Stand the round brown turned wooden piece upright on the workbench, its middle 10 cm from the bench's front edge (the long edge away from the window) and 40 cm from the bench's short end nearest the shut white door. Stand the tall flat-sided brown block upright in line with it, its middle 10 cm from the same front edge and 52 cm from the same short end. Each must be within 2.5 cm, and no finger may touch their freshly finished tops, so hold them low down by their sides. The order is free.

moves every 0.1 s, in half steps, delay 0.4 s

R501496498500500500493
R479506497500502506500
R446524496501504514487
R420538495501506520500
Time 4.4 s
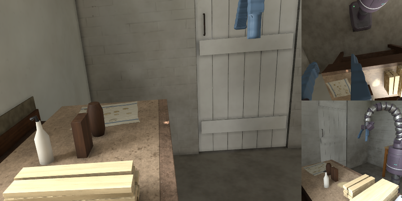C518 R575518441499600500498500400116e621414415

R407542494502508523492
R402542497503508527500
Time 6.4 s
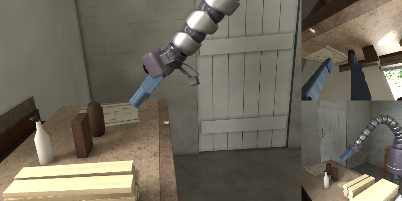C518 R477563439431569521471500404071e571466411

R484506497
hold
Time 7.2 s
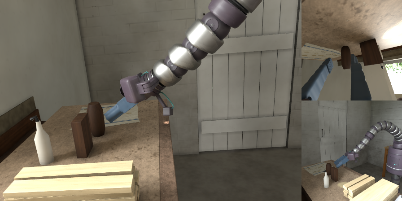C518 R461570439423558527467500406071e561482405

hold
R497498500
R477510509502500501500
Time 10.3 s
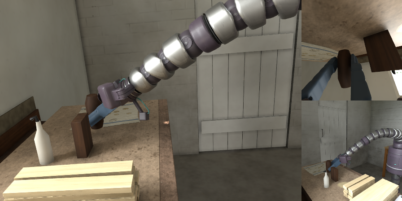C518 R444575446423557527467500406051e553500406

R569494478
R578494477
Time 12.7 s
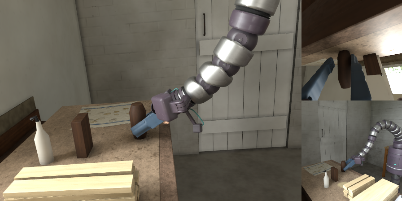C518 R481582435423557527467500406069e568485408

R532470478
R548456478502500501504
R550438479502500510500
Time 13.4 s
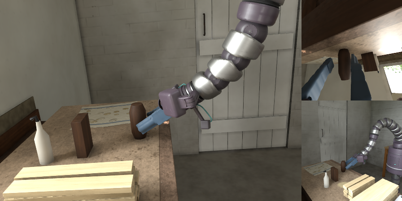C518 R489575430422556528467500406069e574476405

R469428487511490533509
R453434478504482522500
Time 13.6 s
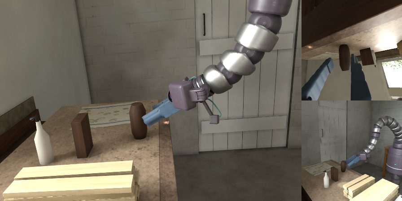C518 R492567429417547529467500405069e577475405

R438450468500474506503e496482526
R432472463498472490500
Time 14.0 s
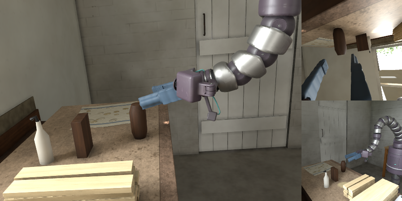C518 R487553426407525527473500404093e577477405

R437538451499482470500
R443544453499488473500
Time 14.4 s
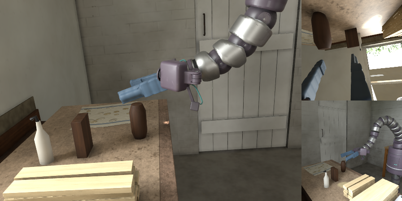C518 R472549419406534508492500400096e573471407

R494510489
R500496497501500498500
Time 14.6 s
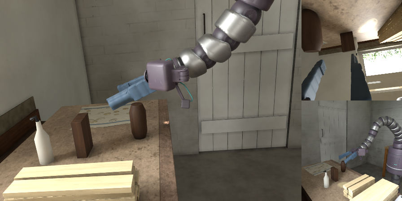C518 R465554413410544502498500400096e569473405

hold
hold
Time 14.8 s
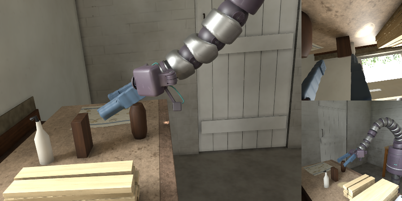C518 R461559410413550501499500400099e566474403

hold
hold
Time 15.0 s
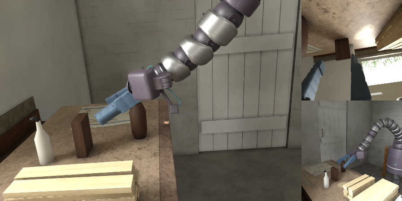C518 R460560410414551501499500400099e565474402

R480516499500502500500
R460536500500504500500
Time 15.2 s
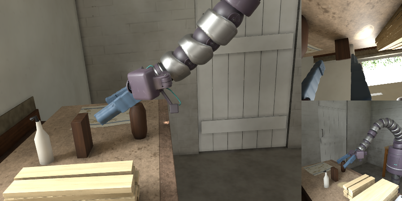C518 R460560410414551501499500400099e565474402

R450554499500504500500
R451560502500504500500
R455554503502504501500
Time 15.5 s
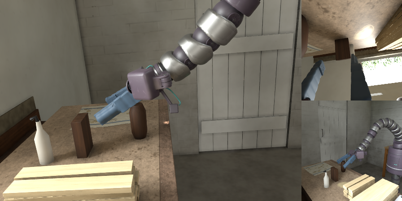C518 R460560410414551501499500400099e564476402

R459548502
R470544501
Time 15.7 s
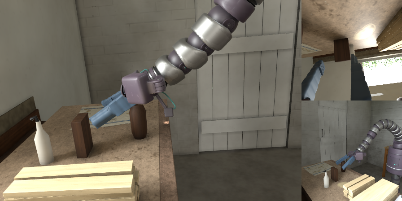C518 R454565410415552502498500400099e560483400

R473532503
R483522507499500502500
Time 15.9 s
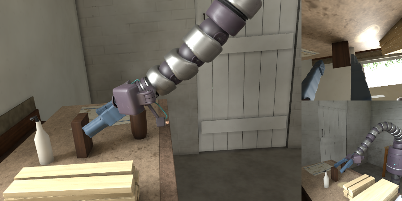C518 R448572410415552503497500400099e556491399

R491510511
R499504507
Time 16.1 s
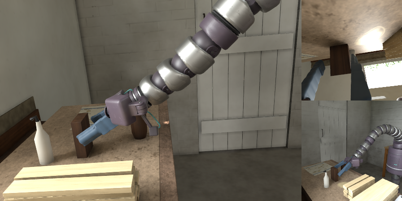C518 R444577411415552504496501400099e554497399

hold
hold
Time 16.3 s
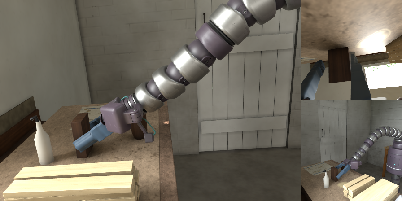C518 R441580411415552504496501400099e553502400

R503498497500500500460
R501498498500500500460
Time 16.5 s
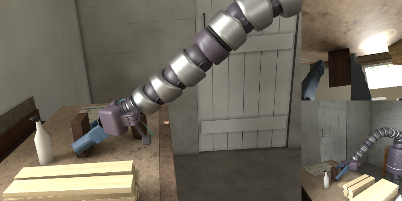C518 R440581412414552503496500400099e553503401

R501498498502500501460
R504496498502500501460
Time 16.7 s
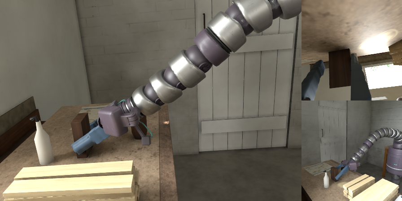C518 R440581412414551503496500400099e553503402

R503498497500500500490
R501498498500500500490
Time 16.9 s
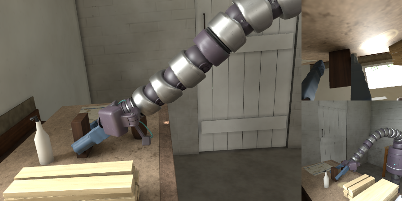C518 R440581412414552503496500400091e553504402

R503496500500500500490
R503486500
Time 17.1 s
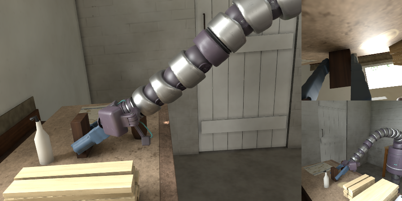C518 R440581412414551504496500400078e553503401

R503474500
R501462498
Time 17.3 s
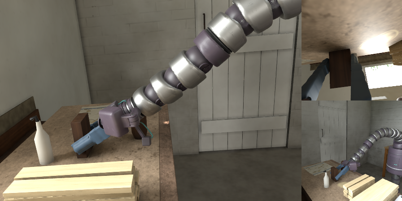C518 R440581413414551504496500400078e553504401

R503460497
R503472497
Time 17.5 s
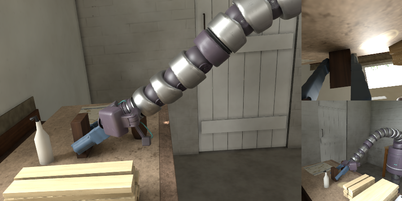C518 R440581413414551503496500400078e553503401

hold
hold
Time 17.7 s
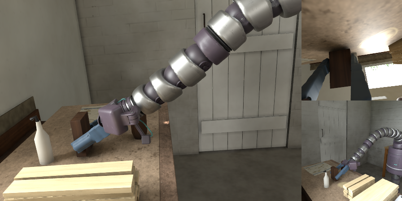C518 R440579413414551504496500400078e553500401

hold
R525494492
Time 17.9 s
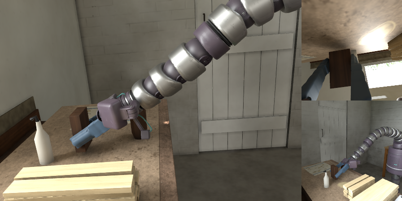C518 R440575412414551504496500400078e554497401

R547494485
R569494475
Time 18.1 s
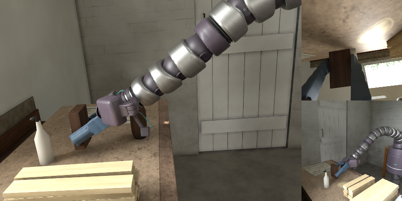C518 R440575412414551504496500400078e554498401

R582498473501498498500
R589500471
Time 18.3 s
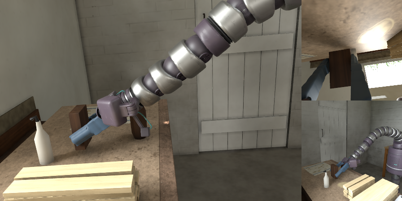C518 R441575412414551503496500400078e554496401

R587500475
R585504475
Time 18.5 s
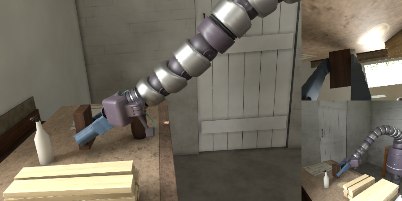C518 R447575411414551503496500400078e557492399

R574504479
R563506483
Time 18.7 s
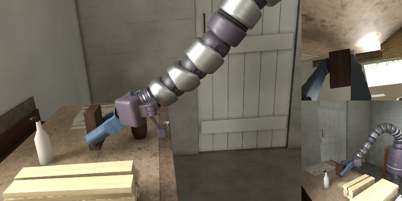C518 R456575408414550504496500400078e561488399

R554512486500498497500
R542516488
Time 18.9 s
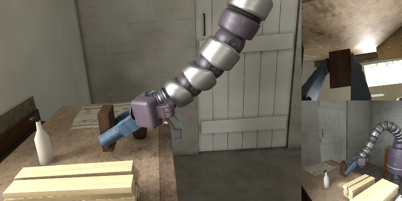C518 R466575405414550504496500400078e565485399

R529518491500498500500
R515516495
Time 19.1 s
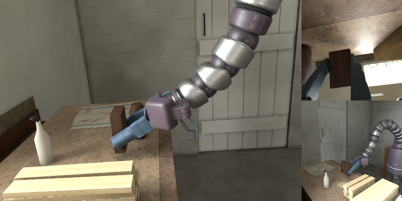C518 R473576403414551503496500400078e567483399

R510512498
R506506500
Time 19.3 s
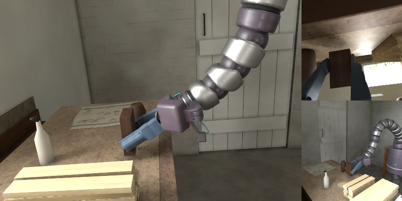C518 R479578402414551503497500400078e569484399

hold
hold
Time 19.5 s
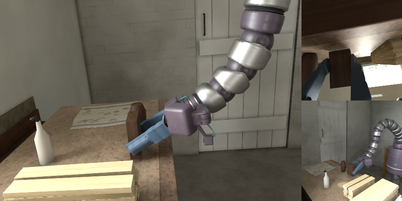C518 R481581401414551502497500400078e569486400

R503502500501500498518
hold
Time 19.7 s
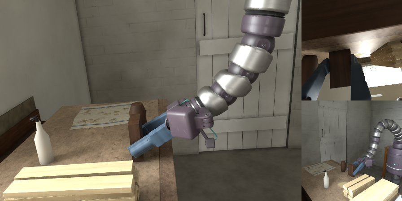C518 R481582401414551502497500400078e569487400

hold
hold
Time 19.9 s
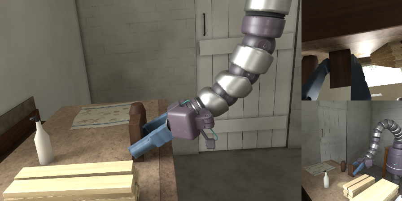C518 R481582401414551502498500400078e569486400

hold
hold
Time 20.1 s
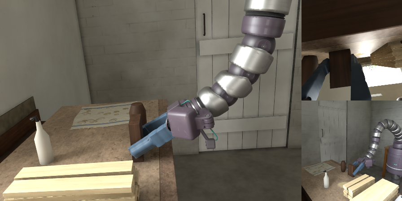C518 R482582401414551502498500400081e569487400

R507492495
R516486487
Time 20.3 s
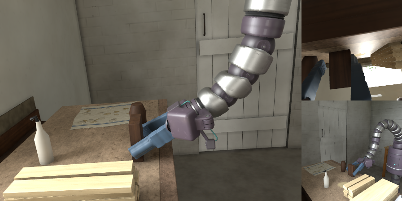C518 R481582401414551502498500400096e569487400

R533474486
R553458490
R564440500
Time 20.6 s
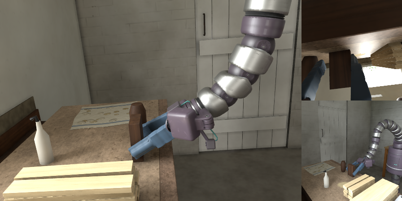C518 R482582401414551502497500400096e569486399

R569428499
R561420500e556426511
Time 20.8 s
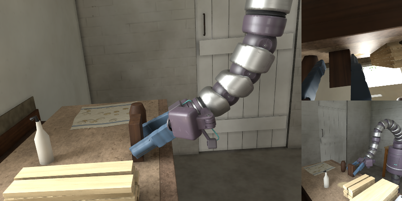C518 R484581399414551502498500400096e571484398

R552430498e552434510
R537448497
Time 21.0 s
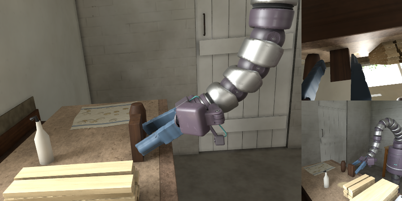C518 R490576399414552503497500400096e575477399

R517472499
hold
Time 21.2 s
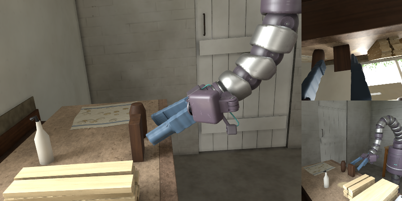C518 R498568399414551503497500400096e581469399

hold
hold
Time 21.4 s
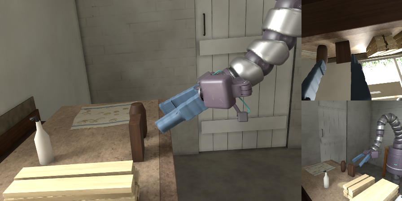C518 R503561399414551503497500400096e586463400

hold
hold
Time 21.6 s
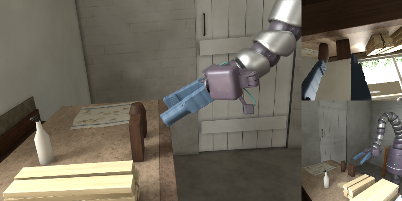C518 R504560399414551502497500400096e586463400

hold
hold
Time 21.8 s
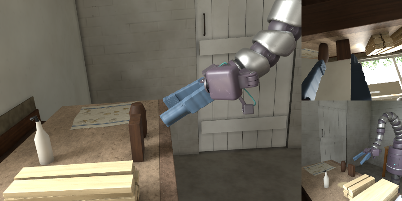C518 R504560399414551502498500400096e586463400

hold
hold
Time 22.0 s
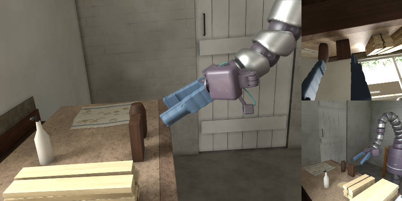C518 R504560399414551502498500400096e586463400

hold
hold
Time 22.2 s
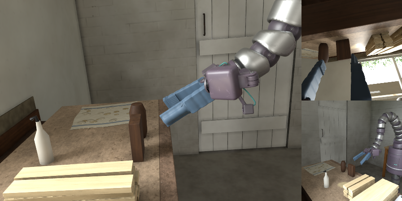C518 R504560399414551502498500400096e586463400

hold
hold
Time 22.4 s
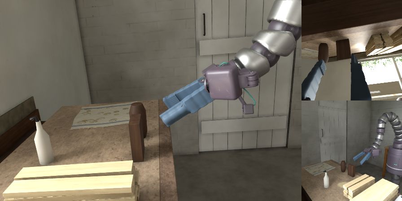C518 R504560399414551502498500400096e586463400

done
